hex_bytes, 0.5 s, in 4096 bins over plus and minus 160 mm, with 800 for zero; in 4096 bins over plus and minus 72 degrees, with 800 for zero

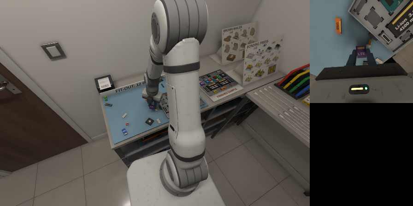R -16 635 486, -1 100 0, 93 1 -36, 29. Base. Head -17 52. Camera 697, 0 78 62, 100 0 0

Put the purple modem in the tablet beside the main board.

B5BA108898027F73F3CA5800800800800800
